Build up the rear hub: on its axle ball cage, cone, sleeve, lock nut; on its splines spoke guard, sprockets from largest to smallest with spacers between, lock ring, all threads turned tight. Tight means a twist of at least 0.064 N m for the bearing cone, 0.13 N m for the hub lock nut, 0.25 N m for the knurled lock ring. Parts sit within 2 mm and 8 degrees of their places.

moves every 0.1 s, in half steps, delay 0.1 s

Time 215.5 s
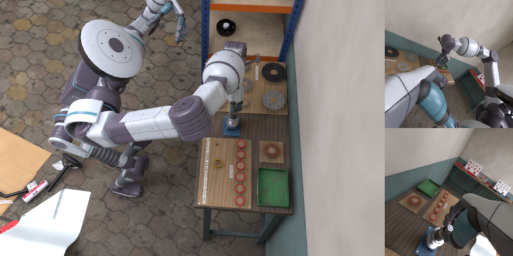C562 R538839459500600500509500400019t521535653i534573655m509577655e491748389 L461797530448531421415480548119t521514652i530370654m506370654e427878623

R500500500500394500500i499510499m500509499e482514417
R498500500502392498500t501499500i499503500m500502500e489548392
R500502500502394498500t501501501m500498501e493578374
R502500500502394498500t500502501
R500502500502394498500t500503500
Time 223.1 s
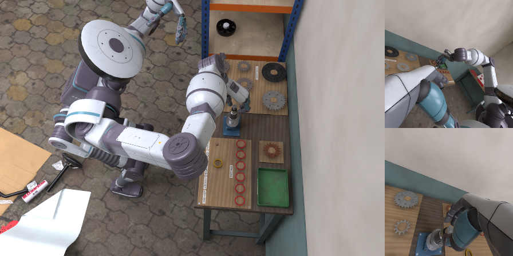C562 R538839459500600499591500459030t521532653i534582654m509584654e486760361 L461797530448531421415480548119t521514652i530370654m506370654e427878623

R500502500504402500500
R500502498504410500500e459558417
R500502498504416500500
R500500500504420500500e476548451
R500500500504424502500
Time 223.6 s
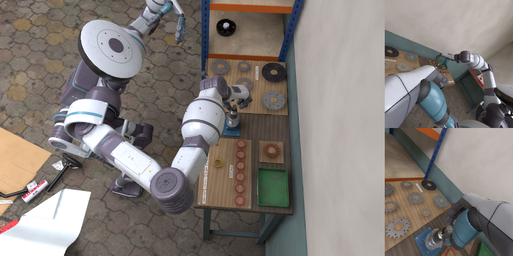C562 R538839460501600498590500543029t521533653i533583654m509582654e477774339 L461797530448531421415480548119t521514652i530370654m506370654e427878623

R500500500504428502500
R502502500502428502500
R502502498502428502500
R500502500502428504500e525554507
R500502500502438504500
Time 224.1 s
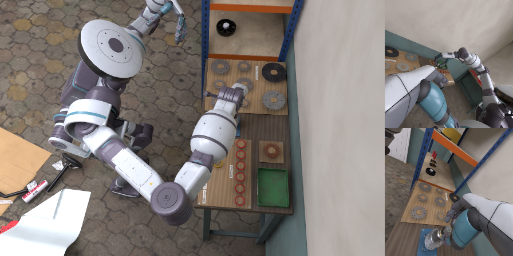C562 R538839460502600499543500590029t521533653i533583654m509582654e477787334 L461797530448532421415480548119t521514652i530370654m506370654e427878623

R500500502502464502500
hold
hold
hold
hold
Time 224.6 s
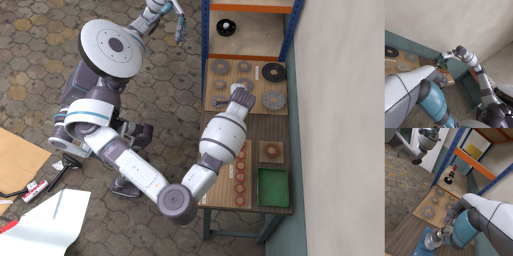C562 R537839460501600500515500599029t521533653i533583654m509582654e480793336 L461797530448531421415480548119t521514652i530370654m506370654e427878623

Rt500502500i500498500m500498500
Rt500504500i500496500m500496500
Rt500504500i500496500
Rt500504500i500496500m500496500
Rt500501500i500496500m500496500
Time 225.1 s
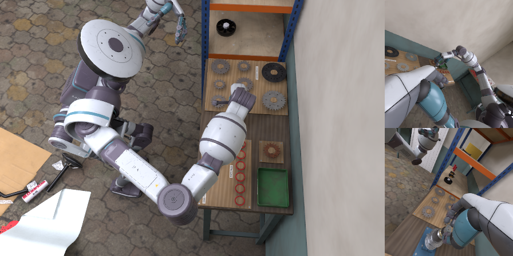C562 R537839460500600500515500599022t522536653i533579654m509579654e481794336 L461797530448531421415480548119t521514652i530370654m506370654e427878623

Rt500499500i500496500m500496500
Ri500495500m500496500
Ri500495500m500496500
Ri500495500m500496500
Ri500495500m500496500
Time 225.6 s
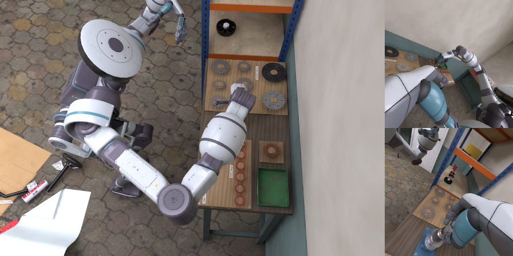C562 R537839460500600500515500599016t521535653i533572655m509573654e481794336 L461797530448531421415480548119t521514652i530370654m506370654e427878623

Ri500495500m500496500
Ri500495500m500496500
Ri500500499m500496500
Rt500502500i500498499m500499500
Rt500506499i499497499
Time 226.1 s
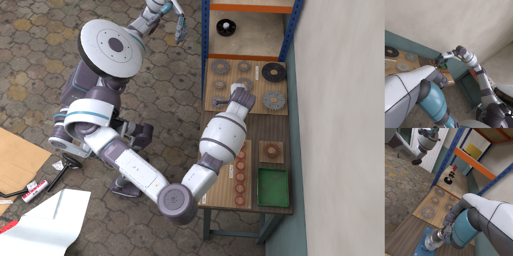C562 R537839460500600500515500599012t521535653i534569655m509567654e481794336 L461797530448531421415480548119t521514652i530370654m506370654e427878623

Rt500507499i499495499m500500499
R500500500500512500500
R502500500500540502500t501506499i499494499m500498500e479466488
R502500500500564500500t501507499m500498500
R500498500500572498500t502509498i499494498m500497499
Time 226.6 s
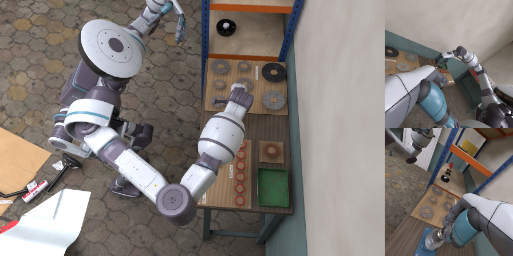C562 R538840460499600500528500596010t520537653i534568655m509567654e479791335 L461797530448531421415480548119t521514652i530370654m506370654e427878623

R500498500500572498500t503510497e478438501
R500500500500572500500t504511497i498494497m499496498e495464509
R498500502500576500500t504512497i498493497e517510512
R500500502500580498500e538544521
R500498502500586498500
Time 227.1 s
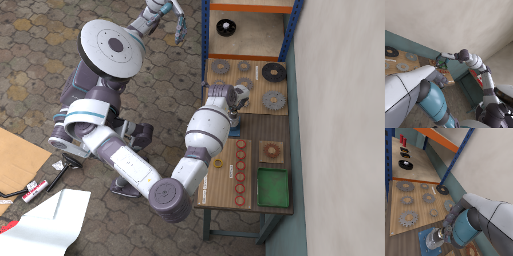C562 R538840459499600500582501558008t520538653i534567655m509567654e476782335 L461797530448531421415480548119t521514652i530370654m506370654e427878623

R500498504498592500500m500496498
R500498504496596500500
R500498504496598500500e554452593
R500498502496596500500e549448598
R500498502496594500500t503511497m500494497e542446602
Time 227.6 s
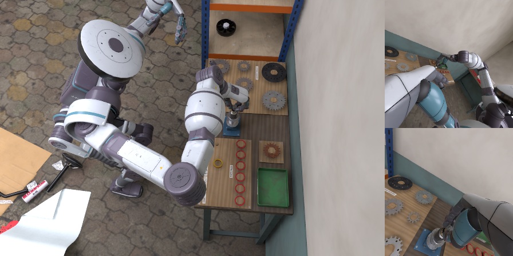C562 R538840459499600502597501477006t521539653i533564654m509567654e488778351 L461797530448532421415480548119t521514652i530370654m506370654e427878623

R500498502496594500500e538456601
R500498502496596502500e526442604
R500498504498598502500e512426604
R500496504498598502500e505430597
R500496504498588502500e505456577
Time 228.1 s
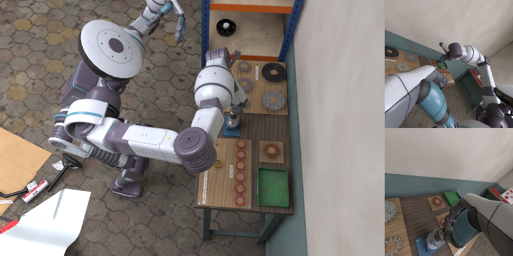C562 R537840459500600502545501411005t521540653i533564654m509567654e495764375 L461797530448532421415480549119t521514652i530370654m506370654e428878623

R502498504498570502500
R502498502498556502500e503482541
R500498504500550502500e486448553
R500498504500536502500e476436552
hold
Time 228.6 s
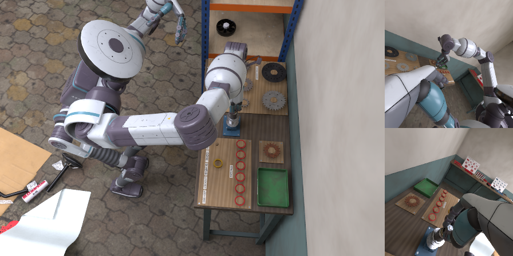C562 R537840459500600500483500401005t521540652i534565654m509568654e495754390 L461797530448532421415480548119t521514652i530370654m506370654e427878623

R502498502500504500500
R502498502
Rt502508498
Rt501504499i499497499m500497498
Rt500499500i500501500m500499500
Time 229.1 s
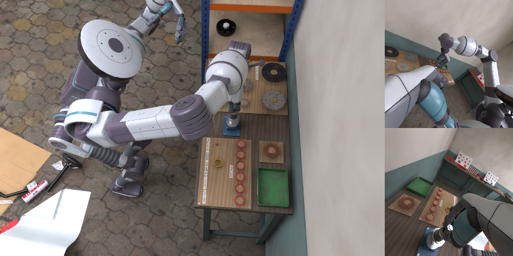C562 R537840459501600500476500403005t522541652i534565654m509568654e493749393 L461797530448531421415480548119t521514652i530370654m506370654e427878623

R502498502502496502500m500501500
Rt500499500i500501500
R502498502500492500500t500499500m500501500
R502498502500482500500t500498500i500501500m500501500
R502498502500456500500t500495500i500507500m500506499e489490487
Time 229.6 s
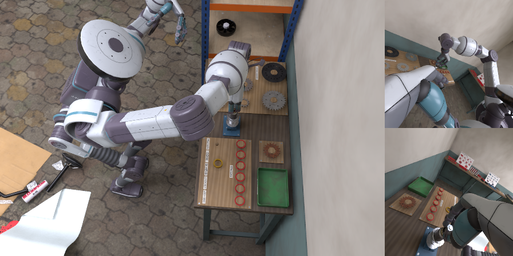C562 R537840459500600500479500402009t521539653i534567655m509570655e493749393 L461797530448531421415480548119t521514652i530370654m506370654e427878623

R502500502500422500500t500491500i502518501m500513499
R502498500500400500500i499517499m500514498e476490445
R500500500500394500500t500496501i499509500m500510500e486524414
R498500500500394500500t500500501m500502501e495560389
R500504500502394498500t500502500i500498500m500498501e490574378
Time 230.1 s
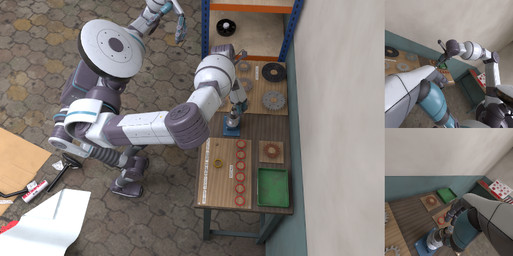C562 R538839459499600500546500411034t521530653i534584654m509585653e490749382 L461797530448531421415480548119t521514652i530370654m506370654e427878623

R502502500502394498500t500503500
R498500500502394498500m500498500e459550384
R496498500502396500500
R498500500504400500500e454558396
R502502498504406500500
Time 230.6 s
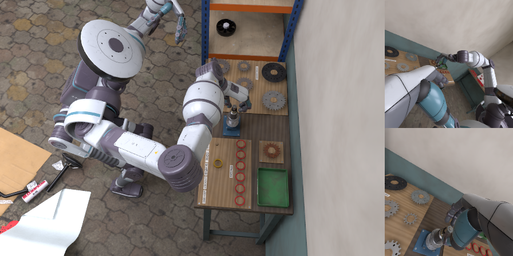C562 R537839460499600498600500497029t521533653i534582654m509583654e481767348 L461797530448531421415480548119t521514652i530370654m506370654e427878623

R500502498504412500500e464554429
R500500500504418500500
R500498500504422500500
R500502500504426500500e493552471
R502502500504428502500
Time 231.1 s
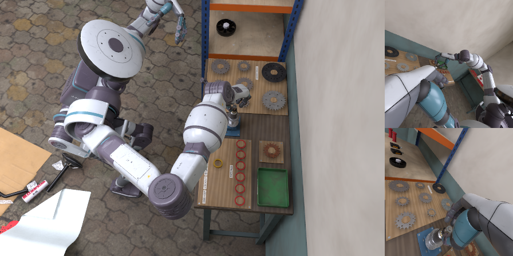C562 R537839460500600498578501562029t521533653i534582654m509583654e475778336 L461797530448531421415480548119t521514652i530370654m506370654e427878623

R502500500502428502500
R500502500502426502500
R500502500502430502500e529552513
R500502500502454502500
R500500500502482502500
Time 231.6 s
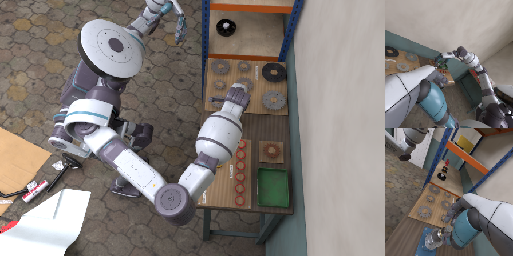C562 R537840460501600499524500597029t521533653i534582654m509583654e479791335 L461797530448532421415480548119t521514652i530370654m506370654e427878623

hold
hold
Rt500501500m500499500
Rt500505500i500496500m500495500
hold
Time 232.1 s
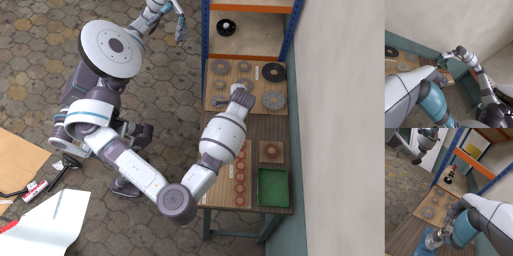C562 R537840460500600500516500599029t521533653i534582654m509583654e480793336 L461797530448531421415480548119t521514652i530370654m506370654e428878623

Rt500505500i500496500m500495500
Rt500505500i500496500m500495500
Rt500499500i500496500m500495500
Rt500499500i500496500m500495500
R500500502i500496500m500495500
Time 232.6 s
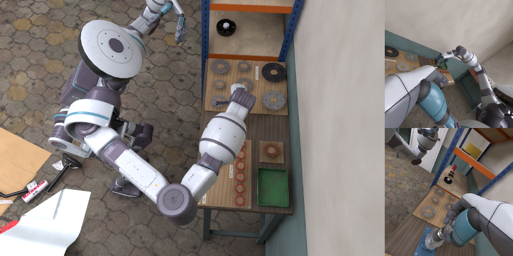C562 R537840460500600500516500599017t521538654i534576654m509575655e480793336 L461797530448531421415480548119t521514652i530370654m506370654e428878623

Ri500496500m500495500
Ri500496500m500495500
Ri500495500m500494500
Ri500495500
Ri500495500
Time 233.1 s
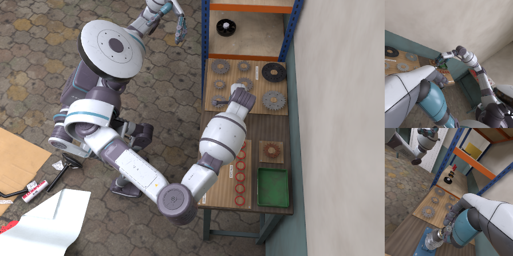C562 R537840460500600500516500599011t521537654i534570655m509566655e480793336 L461797530448531421415480548119t521514652i530370654m506370654e428878623

Rt501507498i499499499m499498498
Rt501512497i499498498m499497497
Rt501513497i499497498m499496498
R500500500500502500500
R500498502500526500500
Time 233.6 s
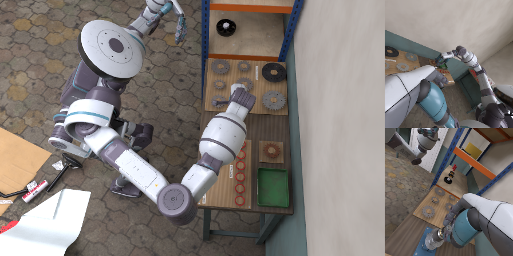C562 R537840460500600500516500599007t521539653i534569654m509565654e480793336 L461797530448531421415480548119t521514652i530370654m506370654e428878623

R502498502500556500500i498494498m500496498
R500498502500572500500t502512497e471438491
R500498500500574500500
R500498502500572498500
R500500502500574498500e507490511
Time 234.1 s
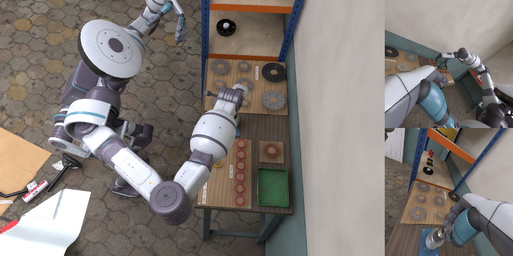C562 R538840459499600499559501581007t521540653i533569654m509564654e475782334 L461797530448531421415480548119t521514652i530370654m506370654e427878623

R500500502500578498500e530534518
R500500502500584498500e543532531
R500500504500590500500
R500498504498596500500
R500498504498598500500e552450591
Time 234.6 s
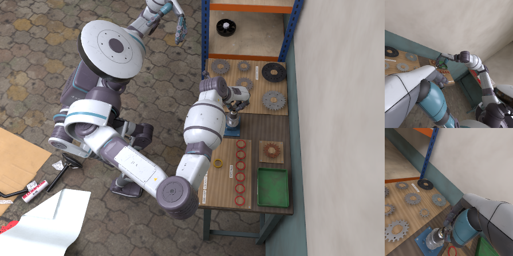C562 R538840459499600501599501512006t520540653i533569654m509564654e484782344 L461797529448532421415480548119t521514652i530370654m506370654e428878623

R502498504496598498500
R502498504496596500500e546444606
R502498504496596500500e540448603
R502500504496596500500e530442604
R502500504498596502500e518434603
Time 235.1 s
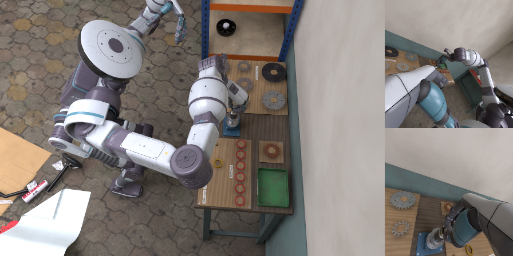C562 R537840459500600502572501431006t520540653i533569654m509565654e495769368 L461797530448532421415480549119t521514652i530370654m506370654e428878623

R502500504498598502500e508430600
R502500504498594502500e506446589
R504498504496570500500
R504498502498546500500
R504500502500534500500
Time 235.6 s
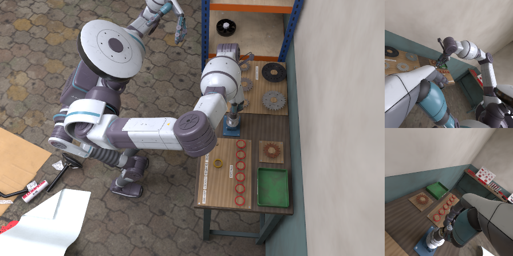C562 R537840459500600500509500400006t520541653i533570655m509566654e496758384 L461797530448532421415480548119t521514652i530370654m506370654e428878623

R504500502500532502500e506498519
R504500502500532502500e495474530
R504500502500530500500e472432549
R504500502500520500500e473438543
hold
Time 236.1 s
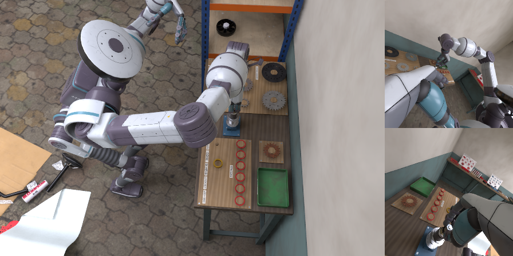C562 R537840459500600500479500402006t520541653i533570655m509566654e495752391 L461797530448532421415480548119t521514652i530370654m506370654e428878623

Rt502509497i499492497
hold
Rt502506498i499494498m500496498
Rt501503500i499499500m500499500
R504498500500498498500t500500501i499501500m500501500
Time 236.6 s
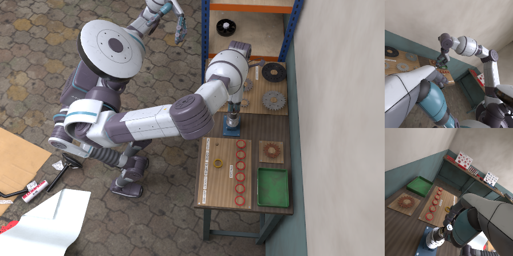C562 R537840459500600500476500403006t521541653i534569654m509566654e493749394 L461797530448532421415480548119t521514652i530370654m506370654e427878623

Rt500499500i500501500m500501500
R504500500500496500500i500501500m500501500
R504500500500488500500i500501500m500501500
R504500500500476500500t500497500i500503500m500503500
R504500500500448500500t500494500i500509499m500510499
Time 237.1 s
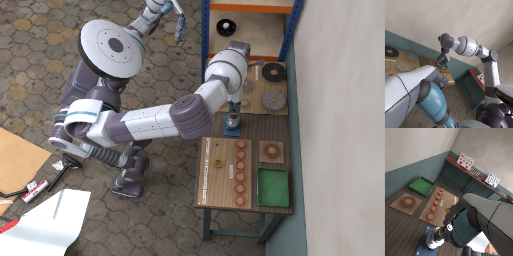C562 R537840459500600500480500402010t521540653i534572655m509568655e493749393 L461797530448531421415480548119t521514652i530370654m506370654e427878623

R504500500500422500500t501491500i500510499m500516499e482488464
R502500500500408498500t501494500i500508500m500517499
R500500500500406498500t501497500m500509500e487522420
R500500500500406498500t500501501m500501501e496554399
R500502498502406500500t500502500m500497501e493568388
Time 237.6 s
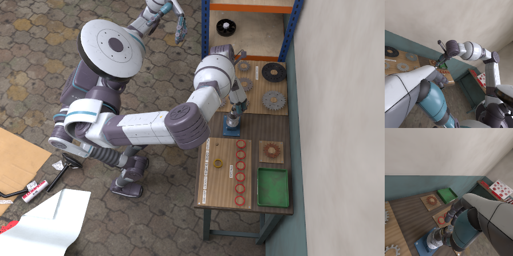C562 R538840460499600500546500411032t521532653i534583655m509586654e490749382 L461797530448531421415480548119t521514652i530370654m506370654e427878623

R500502500502406500500e491584384
R500500500502406498500t500501500i500499500m500498500
R500500498502406498500
R498498500502406498500
R498500500504406500500
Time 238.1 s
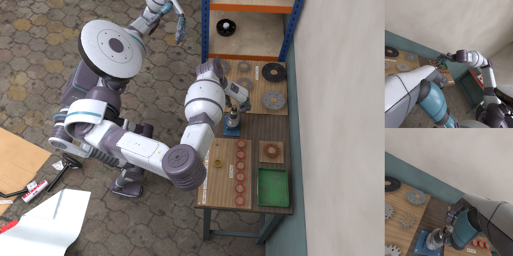C562 R538840460499600499597500477029t521533653i534582655m509583654e485767354 L461797530448531421415480548119t521514652i530370654m506370654e427878623

R500502498504412500500e459556421
R502502496504444498500
hold
R500500502
hold
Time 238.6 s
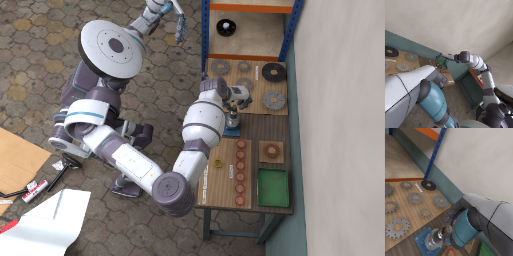C562 R538840459501600499593500536028t521533653i534582655m509583654e478777339 L461797530448531421415480548119t521514652i530370654m506370654e427878623

hold
hold
Rt500504500i500496500m500497500
Rt500505500i500495500m500495500
Rt500505500i500495500
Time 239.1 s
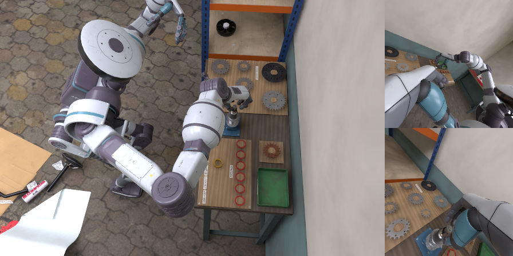C562 R538840459500600500593500536027t521534653i534581655m509582654e478777339 L461797530448531421415480548119t521514652i530370654m506370654e428878623

Rt500501500i500494500m500495500
Rt500499500i500494500m500495500
Ri500494500m500495500
Ri500494500m500495500
Ri500494500m500495500
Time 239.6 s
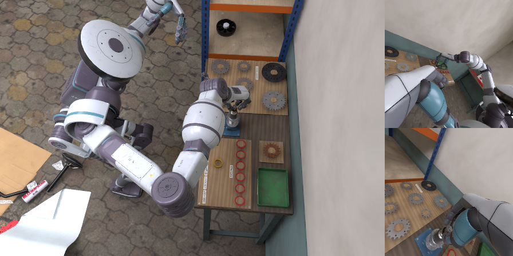C562 R538840460500600500593500535017t521536654i534572655m509574655e478777339 L461797530448531421415480548119t521514652i530370654m506370654e427878623

Rt500501500i500494500m500495500
Ri500495500m500495500
Rm500495500
Rt500506499i499498499m500499499
Rt501509498i499497498m500499498
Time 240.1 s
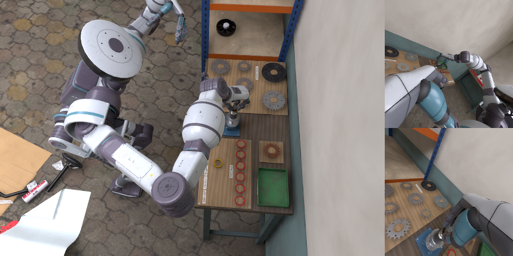C562 R538840460500600500593500535010t521536654i534565655m509567655e478777339 L461797530448531421415480548119t521514652i530370654m506370654e427878623

Rt501511497i499496498m500499498
R500500500500520502500i499496498m500498498e515512510
R500500500500560502500t501511497i499494498m500496498e536502538
R502500500500588502500t501511498i498493498m500495498
R502498502498598500500t501511497m499494498e550456586
R500498502496600500500t502512497
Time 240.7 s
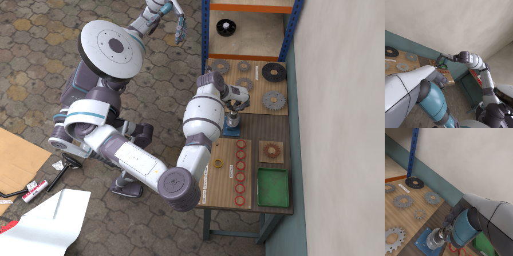C562 R538840459499600501600501500006t521539653i534564654m509567653e484777346 L461797530448532421415480548119t521514652i530370654m506370654e428878623

R500498502496600500500e546446608
R500500500498600500500e538450607
R500500502496600500500m500496498e535462601
R500500502496600502500e524454602
R500500502498600502500e511444596
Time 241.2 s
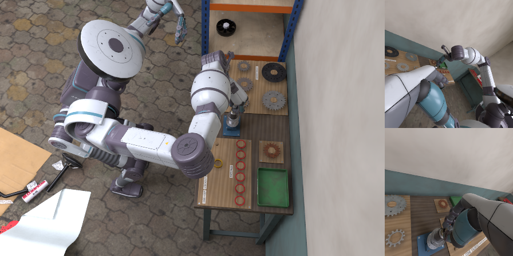C562 R537840459500600502561501421005t521540653i534564655m508567654e494766370 L461797530448532421415480549119t521514652i530370654m506370654e428878623

R500500502498578502500
R500500502498540502500
hold
hold
hold
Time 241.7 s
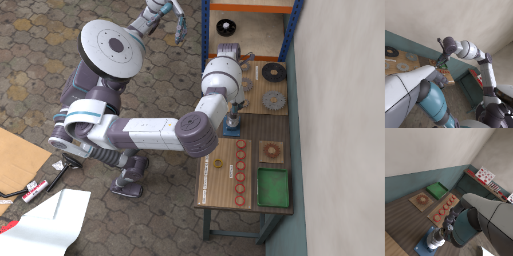C562 R537840459500600500512500401005t520541653i534564655m508569654e496760383 L461797530448532421415480548119t521514652i530370654m506370654e428878623

hold
Rt501505499i499497499m500497499
R500500502500498500500t500499500i500499500m500499500
Ri500501500m500501500
R502500500500496500500t500499500
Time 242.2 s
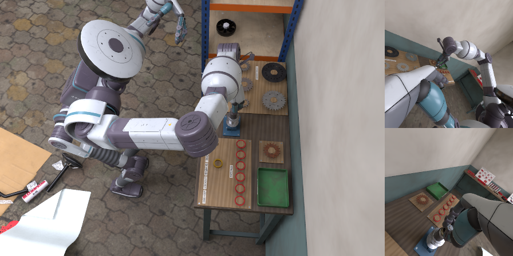C562 R537840459500600500513500401007t520540653i534565655m508569654e496760384 L461797530448531421415480548119t521514652i530370654m506370654e428878623

R502500500500490500500t500499500i499501500m500501500
R500500500500476500500t500499500i500501500m500502500e491492487
R502500500500444500500t500495500i500507501m500506500
R502500500500412500500t501492500i500513500m500512500e473496436
R502500500502396498500t501492500i499516500m501515500
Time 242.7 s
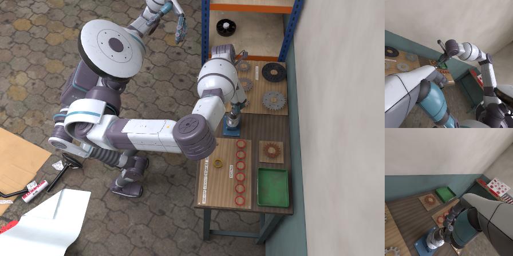C562 R538840459499600500542500409014t520537653i534570656m508574654e495759380 L461797530448531421415480548119t521514652i530370654m506370654e427878623

R500498500502394498500t501495500i500512499m501509500e459514401
R498500500502394498500t500499500i500505499m501502500
R498498500502394498500t500501500e451538388
R500500500502396498500t500502500
R500500500504398500500t500502500e451556400
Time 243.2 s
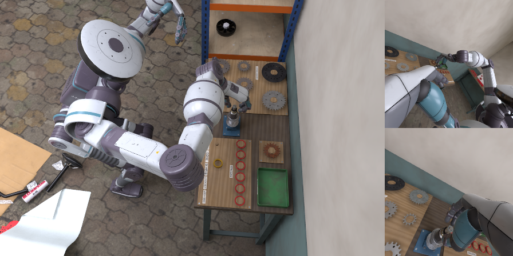C562 R538840460500600498599500484031t521531653i534583655m509583654e485764356 L461797530448531421415480548119t521514652i530370654m506370654e427878623

R500502498504406500500
R500500498504414500500e464550431
R500500498504420500500
R500498500504424500500
R500500500504426500500
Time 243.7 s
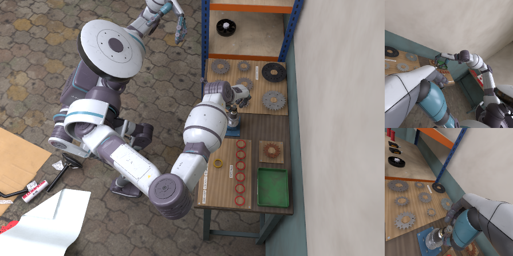C562 R537840460501600498575501566029t521533653i534583655m509583654e475779335 L461797530448531421415480548119t521514652i530370654m506370654e427878623

R502502500504428502500e507550489
R502502498502428502500
R502500500502428502500
R500502500502424504500
R500502500500418504500e546552536
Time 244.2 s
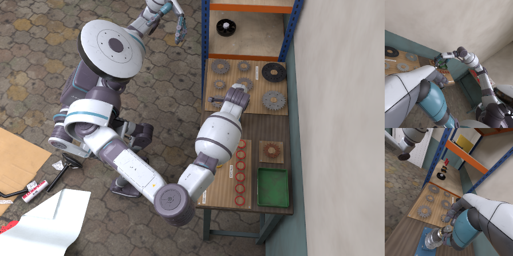C562 R537840460501600499524500597029t521533653i534583655m509583654e478790334 L461797530448532421415480548119t521514652i530370654m506370654e428878623

R500502502500420502500
R500500504500450502500
R498502502500482504500
hold
hold
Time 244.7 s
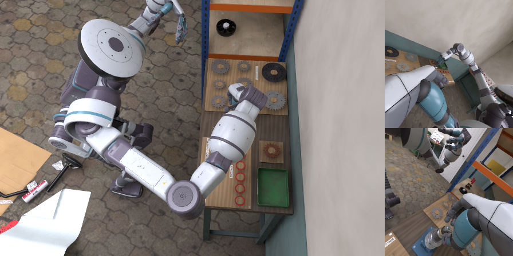C562 R537840460501600500479500598029t521533653i534583655m509583654e487800341 L461797530448531421415480548119t521514652i530370654m506370654e427878623

Rt500501500i500498500m500499500
Rt500504500i500495500m500496500
hold
Ri500495500m500496500
Rt500503500i500495500m500496500
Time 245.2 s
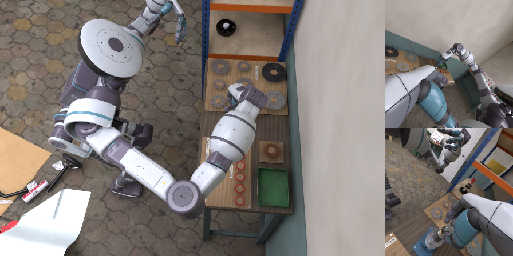C562 R537840460500600500479500598022t521536653i534578655m509579654e487800342 L461797530448531421415480548119t521514652i530370654m506370654e427878623

Rt500503500i500495500m500496500
Rt500503500i500495500m500496500
Rt500499500i500495500m500496500
Rt500498500i500495500m500496500
Ri500494500m500496500
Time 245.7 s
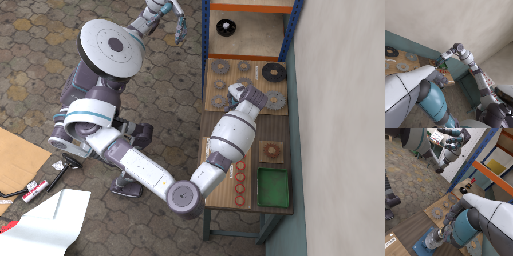C562 R537840460500600500479500598014t521538653i534571655m509574654e487800341 L461797530448531421415480548119t521514652i530370654m506370654e427878623

Ri500500499m500495500
Rm500495500
Rm500495500
Rt500501500i499499500m499500500
Rt501513497i498493498m499496497
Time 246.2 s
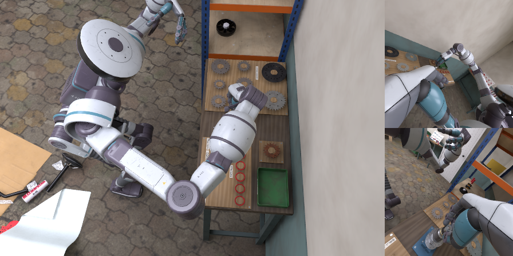C562 R537840460500600500479500598012t521536653i534571654m509567654e487800342 L461797530448531421415480548119t521514652i530370654m506370654e427878623

Rt502525493i497487496m499491495
Rt503526491i498486495m499490494
Rt502519494i498489496m499494497
R500498502500508500500t502519494i498488496
R500498502500540500500t503520493i497487495m500493497e477476477
